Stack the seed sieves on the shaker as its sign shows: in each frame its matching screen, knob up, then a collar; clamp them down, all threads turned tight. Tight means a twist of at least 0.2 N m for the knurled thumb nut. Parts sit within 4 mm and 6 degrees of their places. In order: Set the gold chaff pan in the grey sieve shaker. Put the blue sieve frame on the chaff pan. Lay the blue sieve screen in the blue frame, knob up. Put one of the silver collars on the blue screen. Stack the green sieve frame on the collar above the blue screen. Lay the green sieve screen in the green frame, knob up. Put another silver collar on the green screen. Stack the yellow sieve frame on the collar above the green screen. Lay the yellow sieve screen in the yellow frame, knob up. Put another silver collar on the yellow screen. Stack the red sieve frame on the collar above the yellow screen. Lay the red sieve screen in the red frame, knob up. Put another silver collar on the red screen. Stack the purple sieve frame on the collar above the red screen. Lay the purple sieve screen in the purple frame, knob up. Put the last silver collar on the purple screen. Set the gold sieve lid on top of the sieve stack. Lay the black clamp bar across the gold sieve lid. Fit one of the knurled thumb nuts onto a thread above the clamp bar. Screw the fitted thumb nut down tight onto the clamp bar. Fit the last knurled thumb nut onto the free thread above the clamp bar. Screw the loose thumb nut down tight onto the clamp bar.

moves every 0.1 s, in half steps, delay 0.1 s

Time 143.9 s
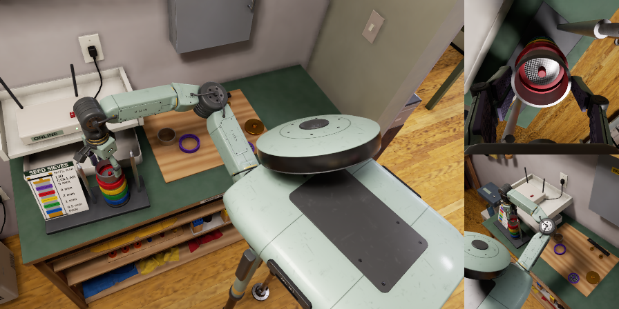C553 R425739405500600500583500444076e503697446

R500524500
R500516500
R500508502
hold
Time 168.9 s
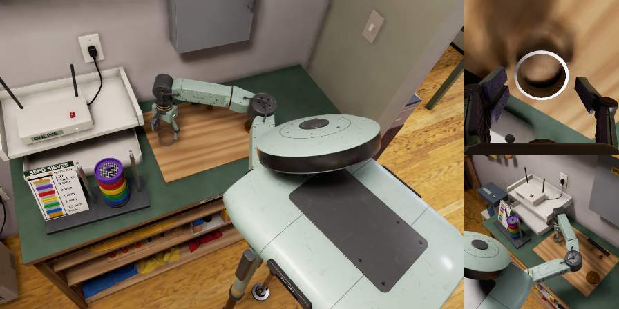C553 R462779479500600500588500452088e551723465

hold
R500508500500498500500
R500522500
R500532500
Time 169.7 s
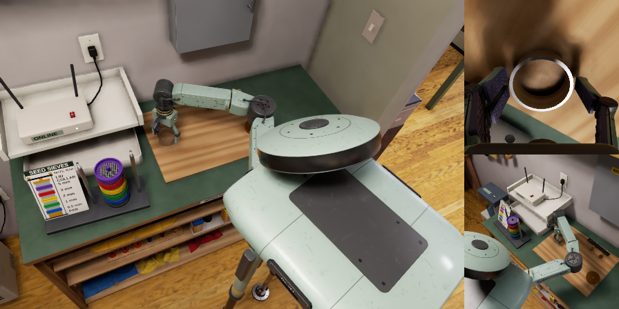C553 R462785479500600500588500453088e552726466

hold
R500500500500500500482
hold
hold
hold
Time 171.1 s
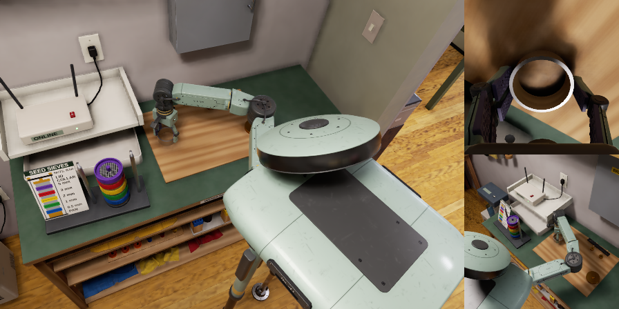C553 R462782479500600500588500453076e551725466

R504450473
R508450446
R513452421
R514454405
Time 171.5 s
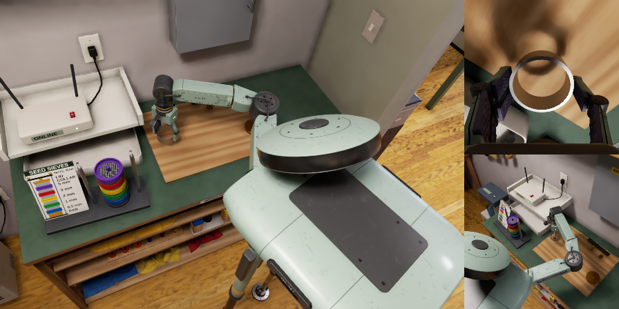C553 R463773471499600500588501453076e553721465

R513456399
R515458395
R515460395498502498500
R513458395
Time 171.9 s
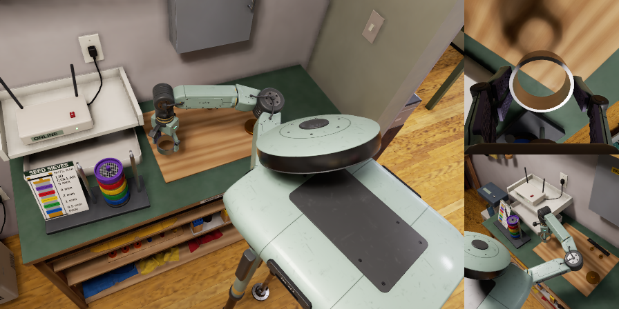C553 R466765451499600501588501453076e555714463

R511458395
R511460395
R507460396
R503458394
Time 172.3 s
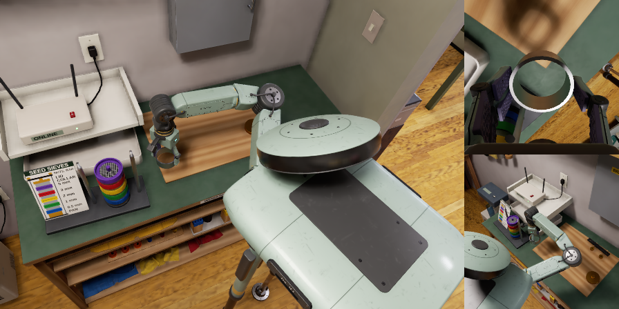C553 R469756430500600501588500452076e553707462

R497458395
R489456395498502500500e439462485
R479454398e416486490
R466452406498502500500e405484484
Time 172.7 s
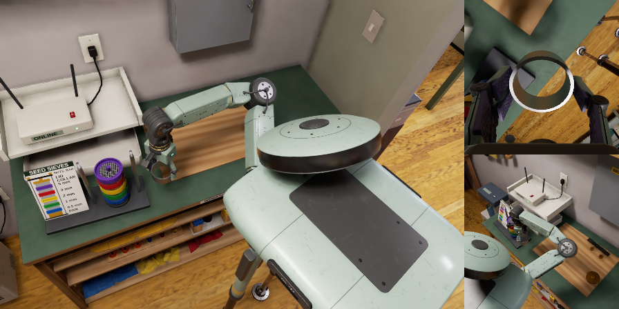C553 R467747409500600501587500451076e544699459

R451450416e403474472
R436450435500504500500e396484469
R423450459500504500500e405494470
R412456491498506500500
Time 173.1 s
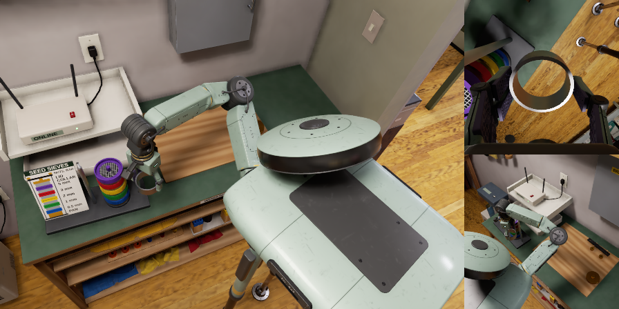C553 R455736393500600500586500450076e519695453

R405458514500506500500
R404466534500506502500
R408474546500506502500
R422486550500506502500
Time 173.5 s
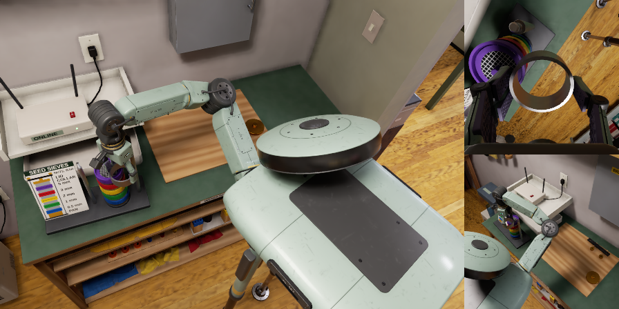C553 R436729398501600499584499446076e507693446

R436494546
R456504533502502502500
R475510522
R490508512
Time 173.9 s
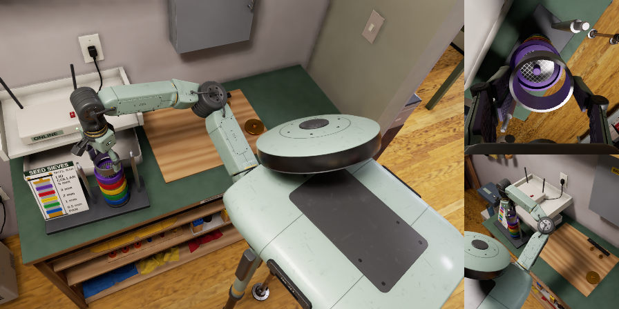C553 R426729404501600500583499444076e503694444

R497504505500500502500
hold
hold
R500512500
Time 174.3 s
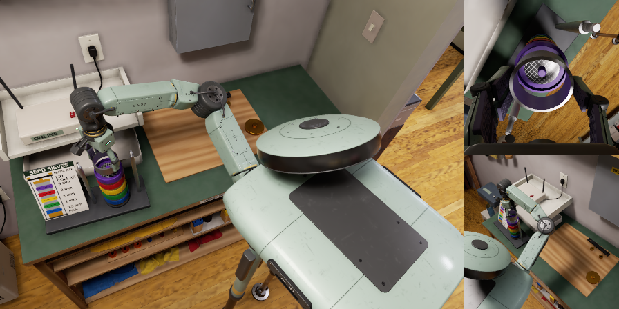C553 R425729405500600500583500444076e502694444

R500526502
R500534502
R500530502
R500522500
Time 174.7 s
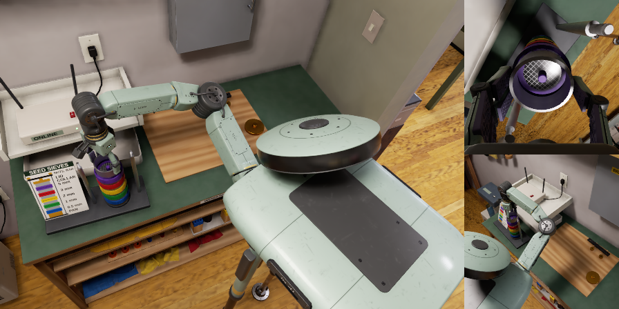C553 R425735405500600500583500444076e503697446

R500516500
R500510500
hold
hold
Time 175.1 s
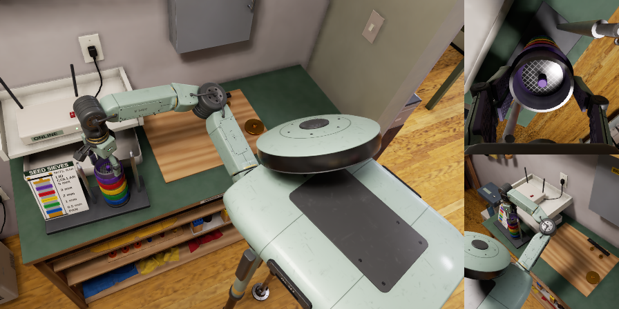C553 R425737405500600500583500444076e503698446

R500502500500500500510
hold
hold
hold
hold
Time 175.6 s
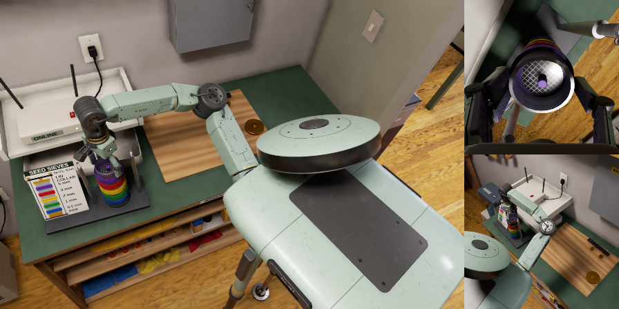C553 R425738405500600500583500444086e503698446

hold
R500490500
R500474500
R504454501
R511436504
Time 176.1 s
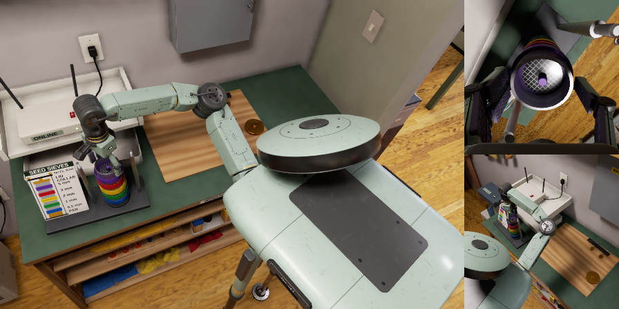C553 R425735405500600500583500444086e503697446

R525426517500500500460
R547422531500502500460
R569432546500502500460
R585452558500500500460
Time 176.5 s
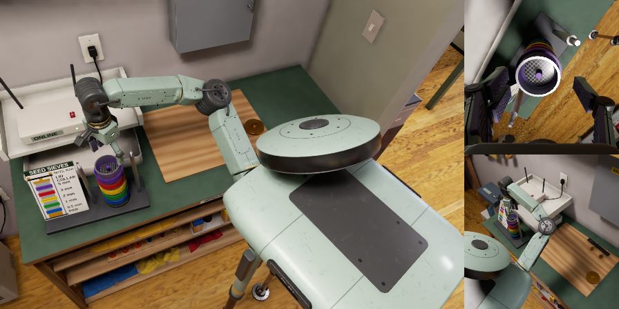C553 R430721409500600500583500444081e507691445

R592478565500500498460
R595500571500500498467
R593518571
R593530569
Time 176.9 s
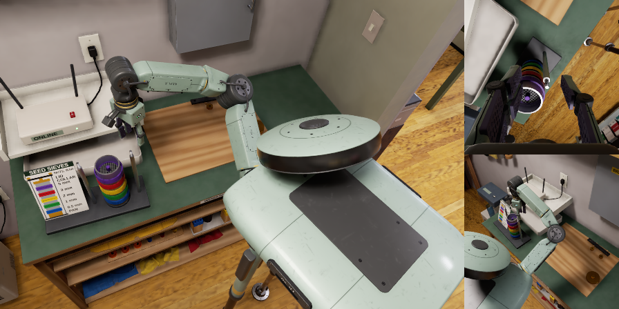C553 R448715421499600500582501443048e525691452

R593538569e607528527
R591542569e613520514
R591544569e612522508
R589546568e613516496
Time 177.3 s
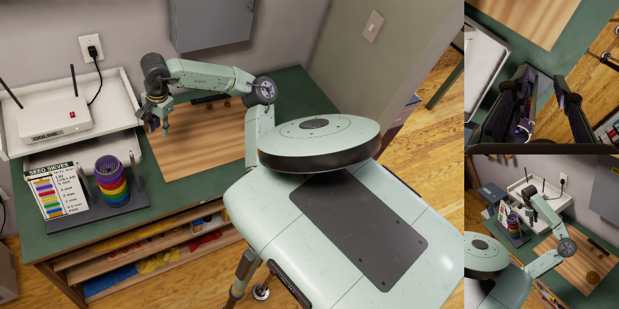C553 R467722435499600500582501443033e547697458

R587546566e606524493
R589548566e607520482
R587548566e601516475
R587548566e598506465
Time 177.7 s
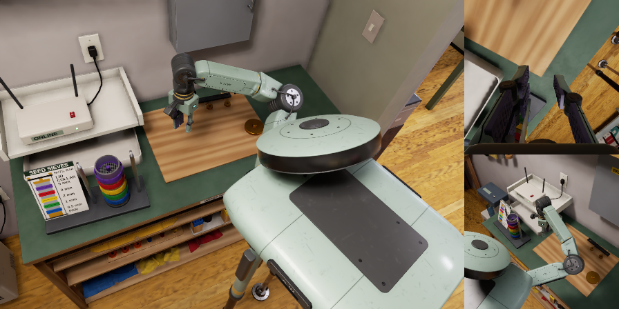C553 R485731449499600500583500444033e570702456

R586548564e591510462
R589548566e584524465
R587548566e574524465
R585550566e569514460
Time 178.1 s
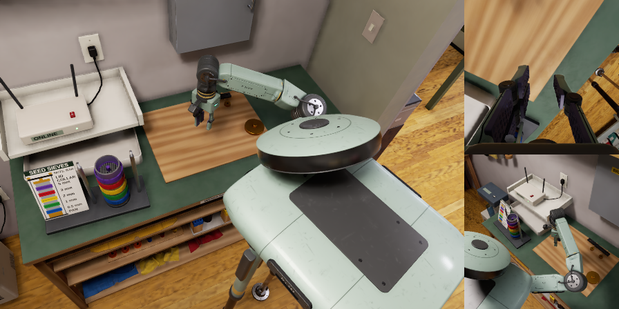C553 R505742464500600499583500444033e593706448

R584550564e561520463
R584548562e554528468
R585550566e549512462
R587550568e543508463
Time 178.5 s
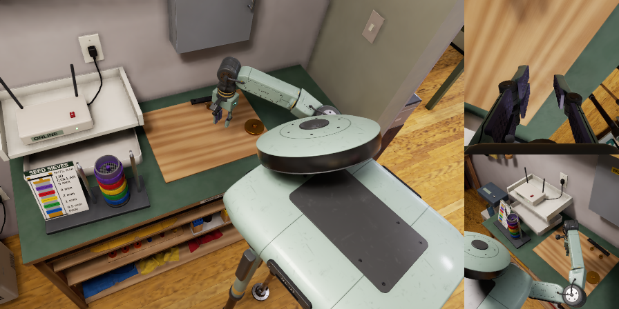C553 R522752477499600499583500444033e604710440

R586550564e538520470
R586552564
R584552564
R582552563
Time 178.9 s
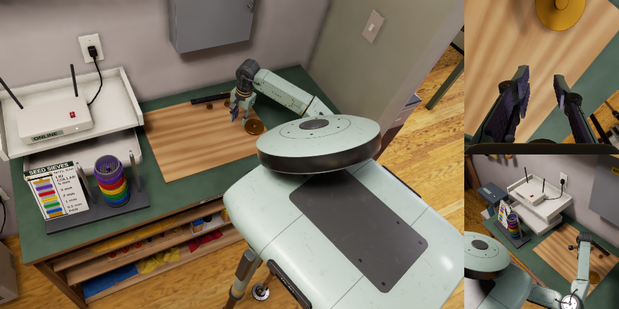C553 R540763490499600499583500444033e611716435

R575550556
R564548549
R546540536
R525532521
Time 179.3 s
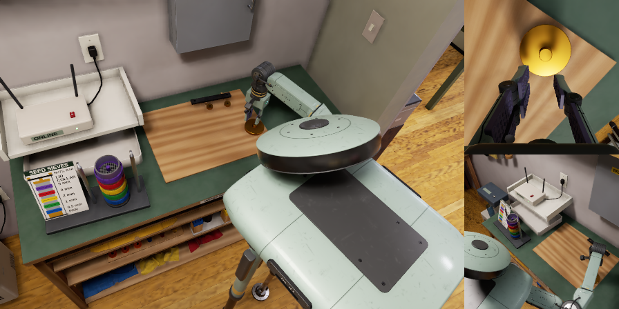C553 R555773501499600499583500444033e614722434

R514520510
R505510503
hold
hold
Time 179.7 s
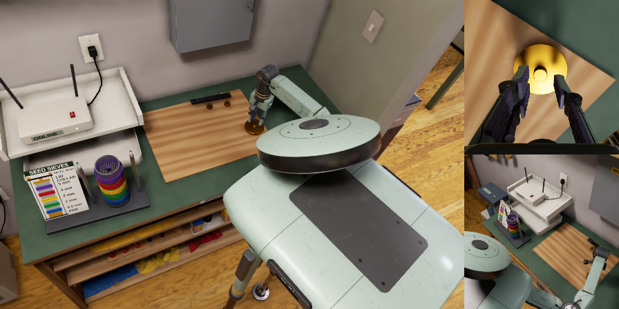C553 R557777503500600499583500444033e614723434

hold
R498512502
R498524502
R498528500500498500500
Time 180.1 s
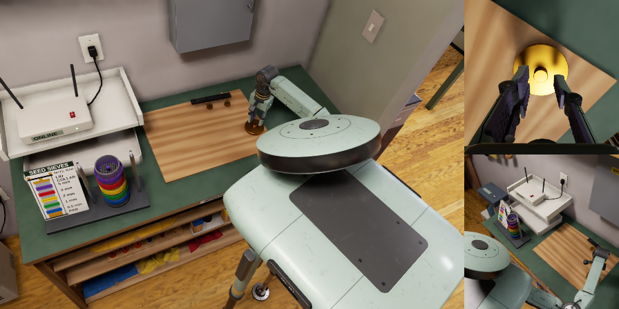C553 R557778503500600500583500444033e614724434

R498522498
R500512500
R500506500
hold
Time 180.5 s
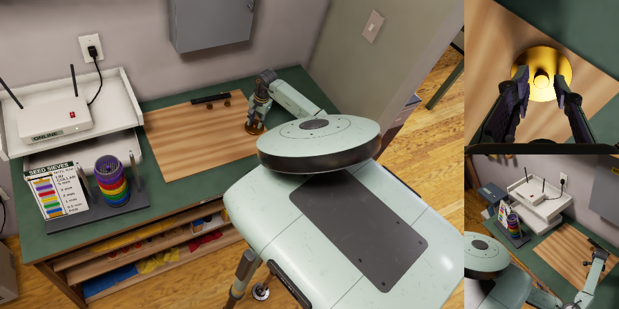C553 R557782503500600500583500444033e614726434

R500500500500500500481
hold
hold
hold
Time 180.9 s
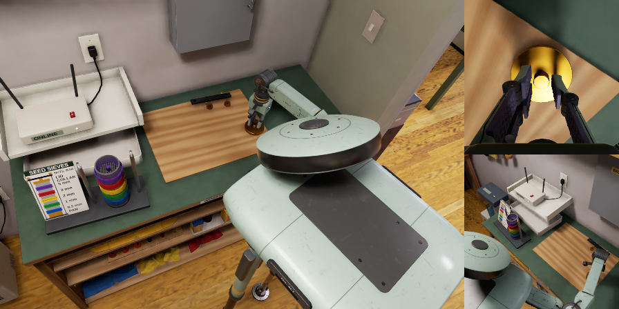C553 R557782503500600500583500444022e614726434

hold
hold
hold
hold
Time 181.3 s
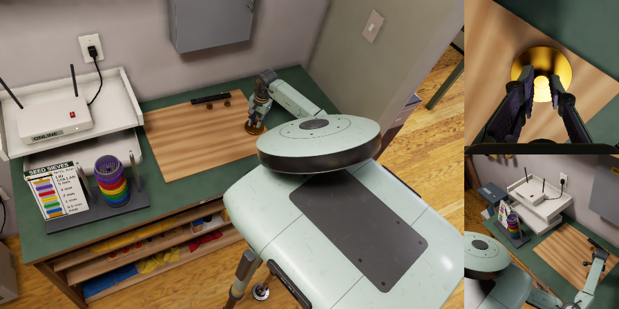C553 R557782503500600500583500444020e614726434

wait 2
R500484500
R498468498
R490454489
R480452475
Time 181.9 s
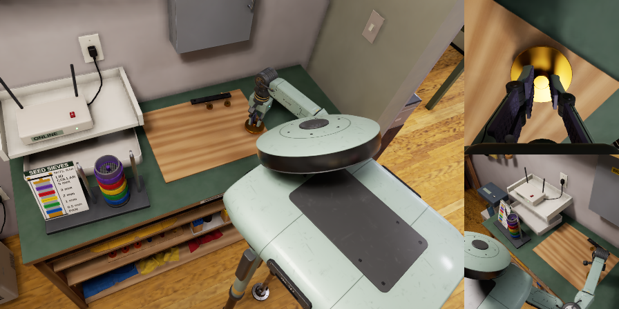C553 R557779503500600500583500444020e614725434

R461452453
R442454436
R430456423
R427458418
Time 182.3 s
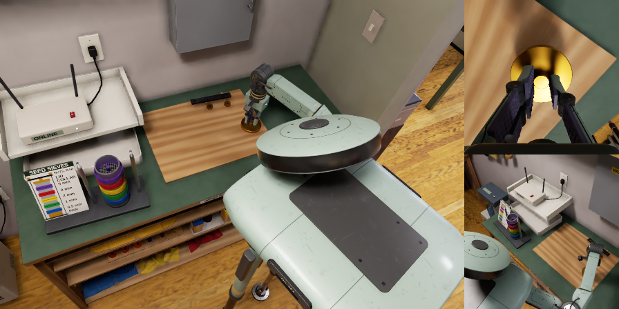C553 R549770495500600500583500444020e614719433

R425460416
R425462418
R425464418
R427464416
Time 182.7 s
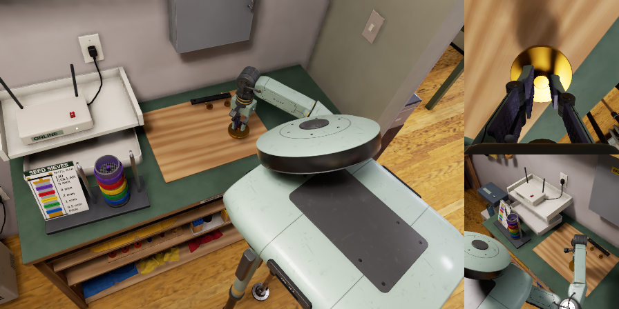C553 R534762478500600500583500444020e612713433

R425464414
R425464418
R423464416
R423464414
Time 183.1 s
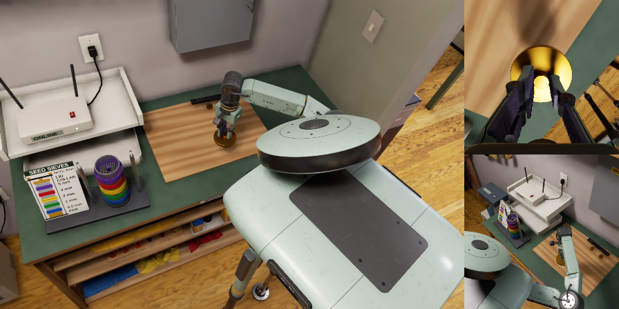C553 R520755461500600500583500444020e606706437

R425464416e442468533
R425464418e433480542
R425464418e425478541
R425464416e412486545
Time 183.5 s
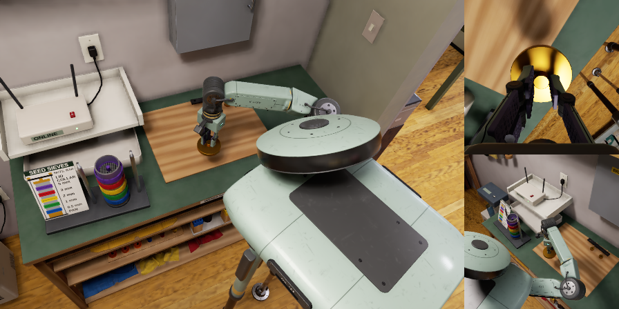C553 R503746442500600500583500444020e590697445

R425464418e405484540
R423466418e395488540
R424466420e384494537
R423464418e379490528
